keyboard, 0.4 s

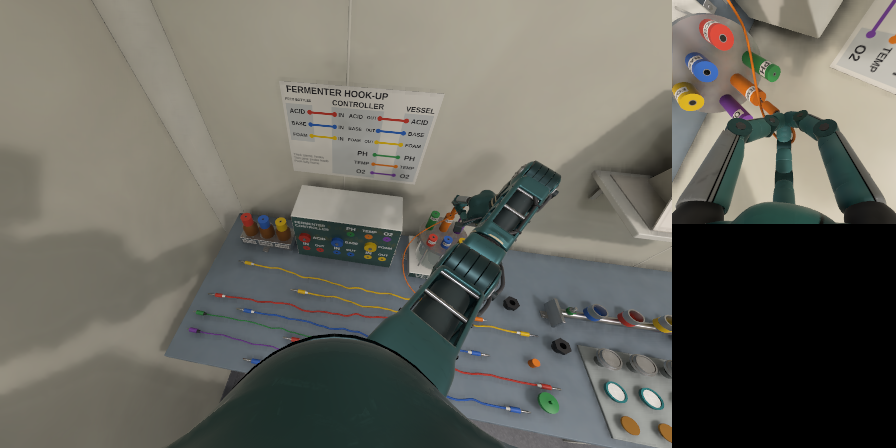R 365 559 503, -14 67 73, 5 -73 68, 0, tips 0 -6 151, 6 3 153, -6 3 152. Base. Camera 875, 0 79 61, 100 0 0

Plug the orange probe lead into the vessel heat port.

> d2 f6 w4 z33
